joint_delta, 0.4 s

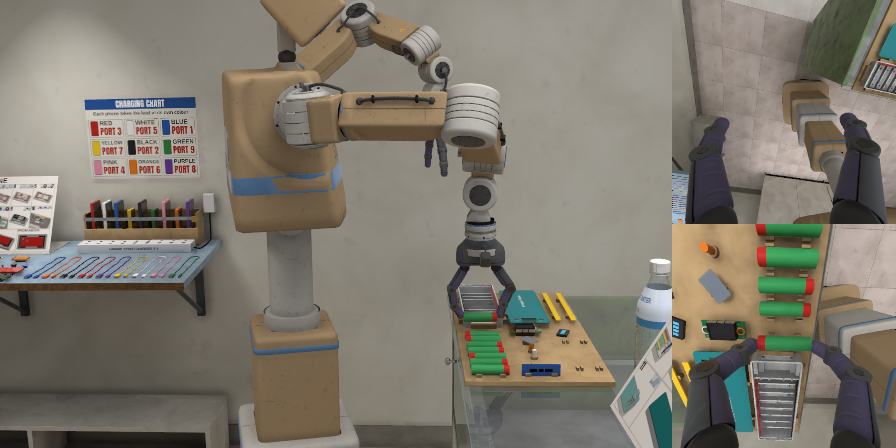R joints 95 38 -119 111 -64 -6 -6, 345 -279 57, 1 0 -100, -97 24 -1, 60, tips 0 -38 146, 0 38 147. L joints 132 21 -126 102 -64 34 -104, 396 217 267, 0 0 -100, 0 -100 0, 126, tips 0 75 146, 0 -74 147. Torso joints 730. Base. Camera -163 -1765 580, 15 97 -22, 99 -16 -3

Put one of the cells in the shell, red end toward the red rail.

R507354532428482551584485t500511498i500484497 B500500500
